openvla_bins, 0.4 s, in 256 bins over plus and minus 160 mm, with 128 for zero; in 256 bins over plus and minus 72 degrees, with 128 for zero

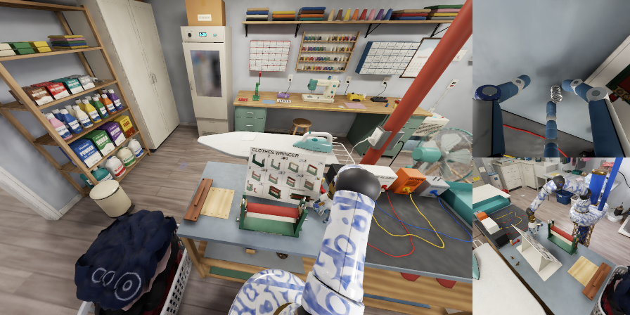R 469 302 857, 0 77 63, 15 -63 76, 52, tips 0 -46 147, 24 14 148, -24 14 148. Base. Camera 1625, 0 -78 -63

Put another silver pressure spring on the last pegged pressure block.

128 128 128 128 128 128 42 128 128 128 120 123 125 138 123 125 128 128 128
